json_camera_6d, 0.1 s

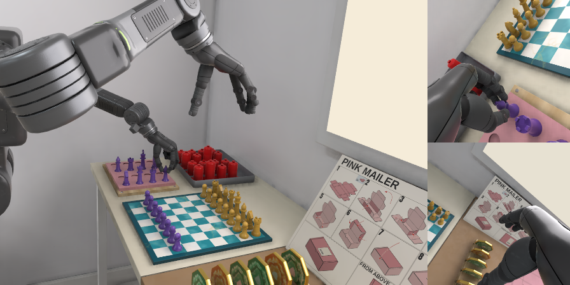R 13 -70 783, -3 95 30, 91 -10 41, 96, tips 15 -12 123, 21 106 124, 4 106 125, -13 107 122, -28 104 102. L -175 95 1388, -2 96 28, -100 -4 7, 11, tips 15 -33 124, 24 -59 125, 6 -59 125, -9 -40 66, -21 -39 60. Base. Camera 565, 7 -96 -28
{"right": {"position": [0.013, -0.070, 0.783], "rotation": [-0.419, -0.287, 0.861, 0.907, -0.101, 0.408], "gripper": 0.096, "thumb": [0.015, -0.012, 0.123], "index": [0.021, 0.106, 0.124], "middle": [0.004, 0.106, 0.125], "ring": [-0.013, 0.107, 0.122], "little": [-0.028, 0.104, 0.102]}, "left": {"position": [-0.175, 0.095, 1.388], "rotation": [-0.076, 0.276, -0.958, -0.997, -0.042, 0.067], "gripper": 0.011, "thumb": [0.015, -0.033, 0.124], "index": [0.024, -0.059, 0.125], "middle": [0.006, -0.059, 0.125], "ring": [-0.009, -0.040, 0.066], "little": [-0.021, -0.039, 0.060]}, "base": [0.000, 0.000, 0.000]}

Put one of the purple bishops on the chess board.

{"right": {"position": [0.013, -0.070, 0.783], "rotation": [-0.419, -0.288, 0.861, 0.907, -0.102, 0.408], "gripper": 0.096, "thumb": [0.015, -0.012, 0.123], "index": [0.021, 0.106, 0.124], "middle": [0.004, 0.106, 0.125], "ring": [-0.013, 0.107, 0.122], "little": [-0.028, 0.104, 0.102]}, "left": {"position": [-0.175, 0.095, 1.388], "rotation": [-0.075, 0.276, -0.958, -0.997, -0.042, 0.066], "gripper": 0.010, "thumb": [0.015, -0.031, 0.124], "index": [0.024, -0.054, 0.125], "middle": [0.006, -0.060, 0.125], "ring": [-0.009, -0.040, 0.066], "little": [-0.021, -0.039, 0.059]}, "base": [0.000, 0.000, 0.000]}
